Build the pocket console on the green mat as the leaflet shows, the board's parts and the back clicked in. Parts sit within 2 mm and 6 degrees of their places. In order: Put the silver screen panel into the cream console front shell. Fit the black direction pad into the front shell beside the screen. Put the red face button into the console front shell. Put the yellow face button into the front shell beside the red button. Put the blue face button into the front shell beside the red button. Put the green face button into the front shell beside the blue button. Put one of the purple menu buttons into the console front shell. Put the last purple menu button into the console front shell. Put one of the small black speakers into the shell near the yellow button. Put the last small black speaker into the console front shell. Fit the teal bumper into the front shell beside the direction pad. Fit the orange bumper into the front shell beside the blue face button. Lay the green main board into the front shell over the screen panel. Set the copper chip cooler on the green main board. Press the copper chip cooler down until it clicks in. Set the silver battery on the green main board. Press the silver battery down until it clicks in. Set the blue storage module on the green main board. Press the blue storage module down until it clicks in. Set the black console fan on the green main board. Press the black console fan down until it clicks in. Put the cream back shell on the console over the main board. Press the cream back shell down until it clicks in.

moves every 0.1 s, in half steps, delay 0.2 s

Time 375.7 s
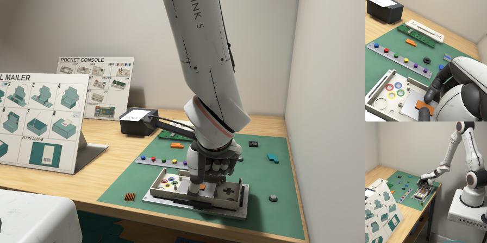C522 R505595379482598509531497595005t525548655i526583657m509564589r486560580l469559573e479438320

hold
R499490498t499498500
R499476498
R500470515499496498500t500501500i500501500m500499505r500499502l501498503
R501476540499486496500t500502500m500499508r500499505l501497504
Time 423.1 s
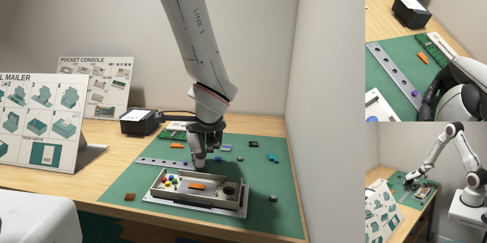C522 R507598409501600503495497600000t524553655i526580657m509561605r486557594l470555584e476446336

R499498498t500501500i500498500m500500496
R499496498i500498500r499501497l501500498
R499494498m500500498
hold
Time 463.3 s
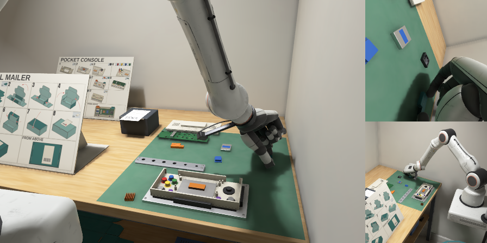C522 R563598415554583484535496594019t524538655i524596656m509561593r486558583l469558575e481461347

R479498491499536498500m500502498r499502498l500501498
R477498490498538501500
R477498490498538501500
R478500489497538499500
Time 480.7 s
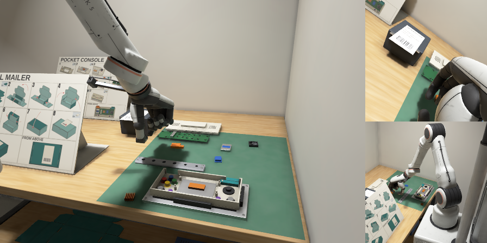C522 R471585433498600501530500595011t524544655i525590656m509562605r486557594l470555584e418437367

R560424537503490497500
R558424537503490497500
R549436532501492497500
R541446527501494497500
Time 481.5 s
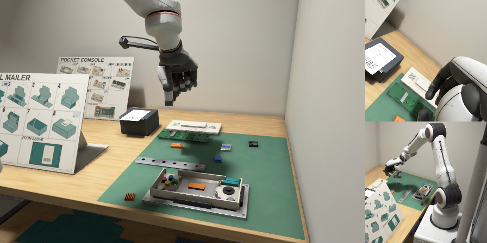C522 R490561445501600503519497598011t524544655i525590656m509562605r486557594l470555584e418436366

R497500499
R497506499e500508500
R497520499e500522500
R497536499e501536502
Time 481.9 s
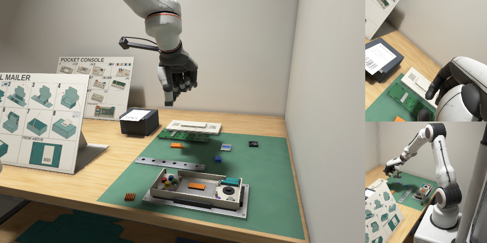C522 R490561445501600503519497598011t524544655i525590656m509562605r486557594l470555584e418436366

R497548499e503544503
R497550499e503546503
R499540498e500542500
R499536498e499540498
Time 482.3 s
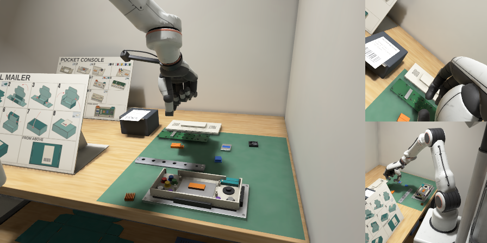C522 R490571445501600503519497598011t524544655i525590656m509562605r486557594l470555584e419443366

R499536498e500540500
R497538499e500540500
R497536499e500540500
R497534499e497538499
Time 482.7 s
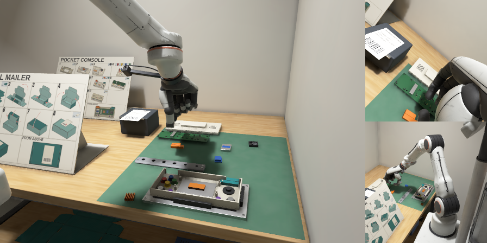C522 R490580445501600503519497598011t524544655i525590656m509562605r486557594l470555584e419453366

R497520499e494532496
hold
R499498498
hold
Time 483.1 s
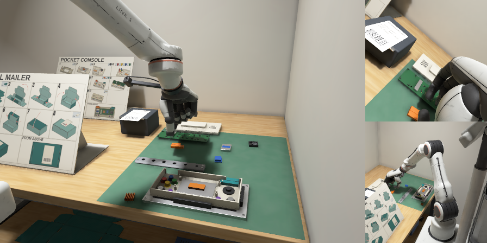C522 R489586445501600503519497598011t524544655i525590656m509562605r486557594l470555584e418461366

hold
hold
R497512499
R496524501
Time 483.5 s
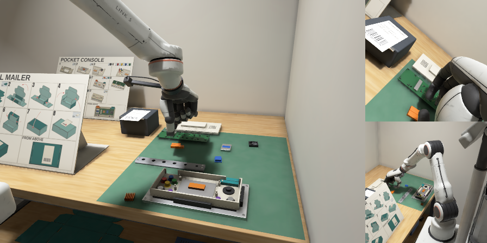C522 R490586445501600503519497598011t524544655i525590656m509562605r486557594l470555584e418461366

R494534502
R496536501
R496538500
R496532500
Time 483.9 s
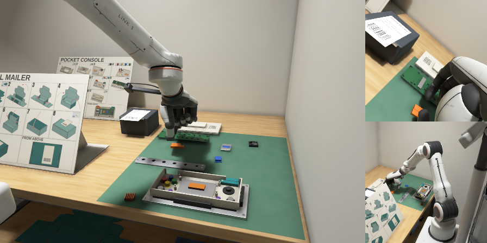C522 R489593445501600503519497598011t524544655i525590656m509562605r486557594l470555584e421464368

R497524499
R497516499
R499506498
hold
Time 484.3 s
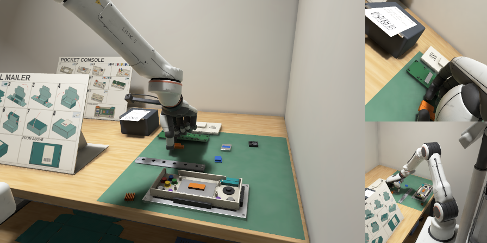C522 R489599446501600503519497598011t524544655i525590656m509562605r486557594l470555584e423467369

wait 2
Rt500505500i501495500
hold
Ri500495500
Rt500499500i500498500
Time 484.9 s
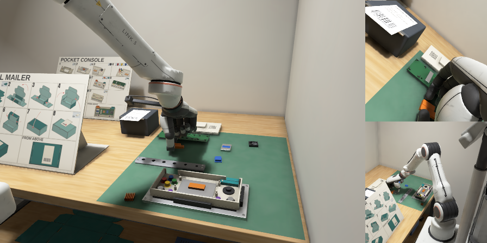C522 R489600445501600503519497598007t524546655i525587657m509562605r486557594l470555584e423467369

Rt500501499i500497499m500500499r500500499
Rt501504497i501495497m500500496r500500496l500501497
Rt501507496i501493496m500500495l501500496
R498496501t501507497i501494497m500500495r500500496l501501496
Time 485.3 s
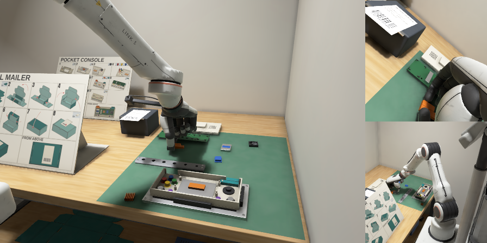C522 R489599445501600503519497598005t524547655i525585657m509562605r486557594l470555584e423467369

R498482501t500508497i501493497m500500496r500500496l501501496
R499466496m500500496r500500496
R497456482500502500500m500500496r500501496l500501497
R497454465500504500500t501508497m500500496r500501496l500501497
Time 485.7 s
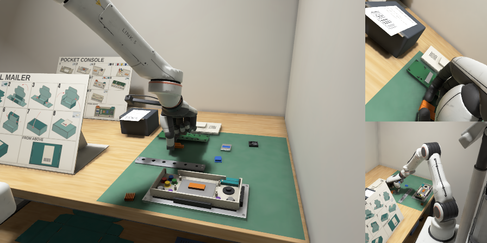C522 R489598446501600503519497598006t525547655i525585656m509562599r486557589l470556579e423466369

R497464439500504500500m500500496r499501496l500501497
R497478417500504500500m500500496r499501496l500501497
R495488407498506501500
R495494405498506501500m500501497r500502497l500501498
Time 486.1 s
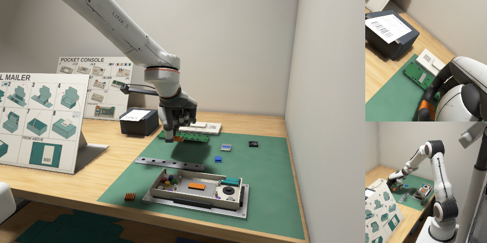C522 R489589436502600503522496598005t524547655i525585657m509562593r486558583l470558575e416458361

R495498405499504503500
R495500407499504503500
R495498407498504501500
R495498412498504501500
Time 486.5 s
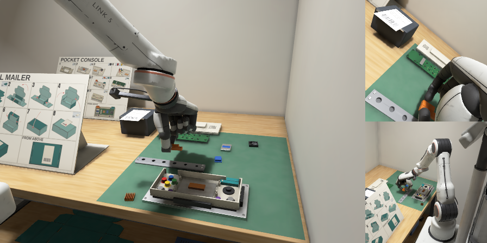C522 R488588418502600504525496597006t524547655i525585657m509563589r486560580l469559573e414455354

R495506427496504501500
R498514445496504501500
R497514471
R497510493
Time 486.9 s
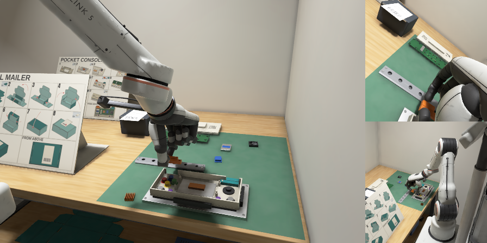C522 R488588399502600504529496596006t524547655i525585657m509563589r486560580l469559572e411452346

R498506501
hold
hold
hold
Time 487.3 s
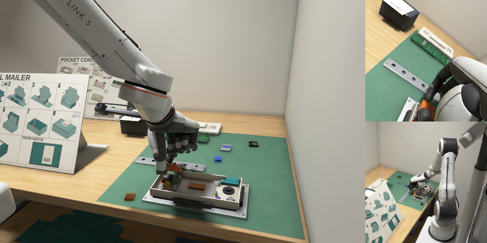C522 R488591395502600503530497595006t524547655i525585657m509563589r486560580l469559572e412453346

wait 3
R498498501
hold
hold
R500500500501502502500
R500500500501504504500
R500504500
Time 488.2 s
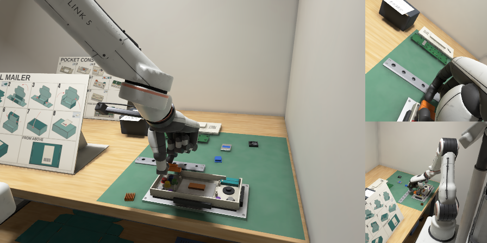C522 R488591395501600502530497595006t524547655i525585657m509563589r486560580l469559572e413453346

R498508501
R498512501
R497510499
R499510498
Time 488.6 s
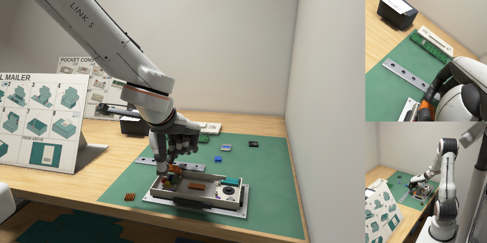C522 R488592395500600503531497595006t524547655i525585657m509563589r486560580l469559572e414454346

R500508500
R498506501
R498504501
hold
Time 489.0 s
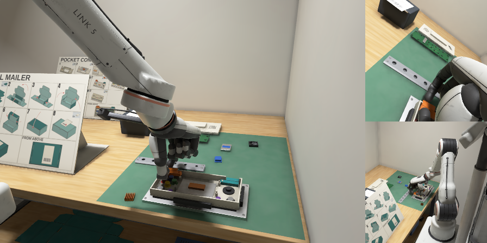C522 R488594395500600503531497595006t524547655i525585657m509563589r486560580l469559572e415455346

hold
hold
Rt501504498i501496498
Rt499500500i500499500
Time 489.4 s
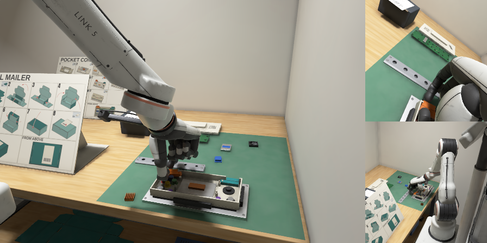C522 R488595396500600503531497595006t524547655i525585657m509563589r486560580l469559572e416455346

Rt500499500i500501500
Rt500498500i500502500
Rt500497500i499503500
Rt500499500m500499507r500497504l500500504
Ri500502500m500498510r500498509l500499505
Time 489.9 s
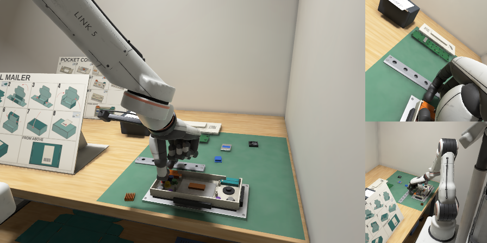C522 R488595396500600503531497595007t524546655i525586657m509563589r486560580l469559572e416455346

Rm500498510r500500507l501497508
R497490499m500500508r500500504l501498505
R497476499m500501506r500500503
R500470511502508499500m500500503r500500503l500500502
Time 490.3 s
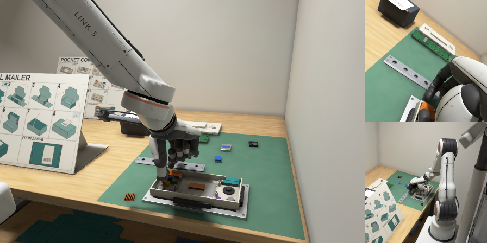C522 R488595396500600503531497595009t524545655i525589657m509561599r486558587l469558578e416455346

R500474532504524499500m500501502r500500503l500500502
R498484548505534496500r500500503l500500502
R496492555507536495500l501499502
R495498553507536495500r500499502
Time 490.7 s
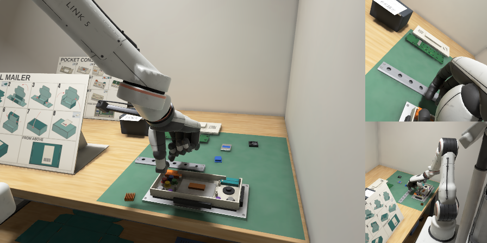C522 R488589400501600505543495590009t524545655i525589657m509561604r486558591l469557582e409452348

R497500546506532493500l501499501
R498498544504530494500
R498498538503524497500
R497498531503518497500
